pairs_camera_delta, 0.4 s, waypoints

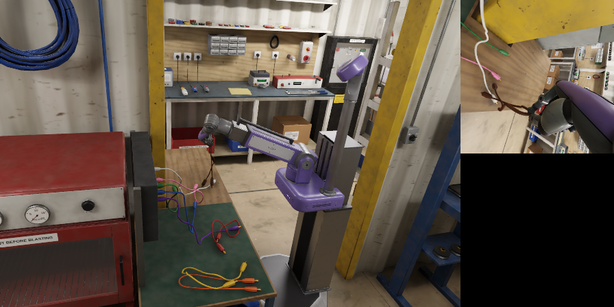R -110 -56 1931, 43 45 78, -88 -1 48, 0, tips 17 43 122, 28 51 120, 5 38 118, -8 29 64, -17 31 57. Base. Camera 1157, 8 -89 -45

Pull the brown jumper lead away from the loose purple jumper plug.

position x=+53 y=+108 z=-63 rotation rx=+4.0 ry=-1.0 rz=-7.3 thumb thumb_x=+1 thumb_y=+26 thumb_z=-14 index index_x=-7 index_y=-13 index_z=-6 middle middle_x=+0 middle_y=-3 middle_z=-2 ring ring_x=+0 ring_y=+0 ring_z=-1 little little_x=+0 little_y=+0 little_z=+1 | base forward=+0 left=+0 turn_left=+0.0
